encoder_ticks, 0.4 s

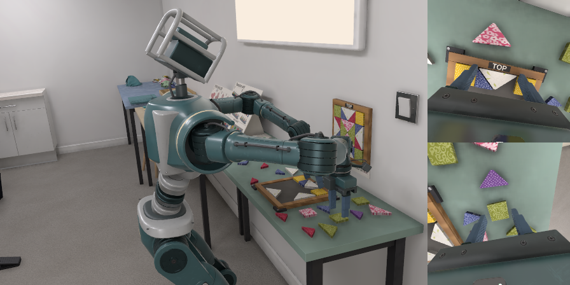R joints 94 56 -107 106 -91 77 -131, 440 -262 38, 0 0 -100, 3 -100 0, 54. L joints 89 9 -102 89 73 -76 83, 490 -23 37, 28 0 -96, 0 -100 0, 88. Torso joints 382. Base. Camera -208 -1240 628, 25 92 -29, 96 -28 -8
3119,2683,835,3259,1010,2921,552,54,3064,2156,888,3059,2881,1186,2997,88,382,0,0,2048

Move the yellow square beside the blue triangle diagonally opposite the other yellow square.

3119,2683,835,3259,1010,2921,552,54,3073,2159,897,3065,2889,1178,2990,54,382,0,0,2048
